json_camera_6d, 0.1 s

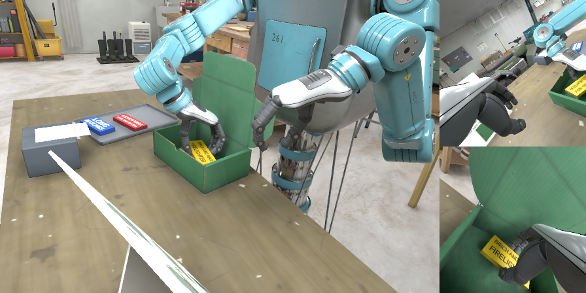R -47 8 762, -5 89 46, 94 -11 32, 40, tips 15 19 124, 21 74 126, 4 75 125. L 93 -11 522, -27 80 54, 92 5 40, 34, tips 15 -23 124, 21 -71 126, 4 -72 125. Base. Camera 404, 6 -89 -46
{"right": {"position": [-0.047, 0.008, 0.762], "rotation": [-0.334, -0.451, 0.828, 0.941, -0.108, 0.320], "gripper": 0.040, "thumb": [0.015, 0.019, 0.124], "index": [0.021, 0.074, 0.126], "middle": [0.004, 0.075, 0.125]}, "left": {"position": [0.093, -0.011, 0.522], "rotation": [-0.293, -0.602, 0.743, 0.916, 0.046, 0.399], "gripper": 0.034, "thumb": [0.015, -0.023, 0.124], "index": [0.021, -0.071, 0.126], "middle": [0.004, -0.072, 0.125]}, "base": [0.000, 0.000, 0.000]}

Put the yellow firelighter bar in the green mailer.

{"right": {"position": [-0.048, 0.019, 0.768], "rotation": [-0.333, -0.450, 0.829, 0.941, -0.105, 0.321], "gripper": 0.026, "thumb": [0.016, 0.032, 0.121], "index": [0.021, 0.064, 0.124], "middle": [0.004, 0.071, 0.124]}, "left": {"position": [0.093, -0.011, 0.522], "rotation": [-0.293, -0.602, 0.743, 0.916, 0.046, 0.399], "gripper": 0.033, "thumb": [0.016, -0.023, 0.124], "index": [0.021, -0.071, 0.126], "middle": [0.004, -0.072, 0.125]}, "base": [0.000, 0.000, 0.000]}
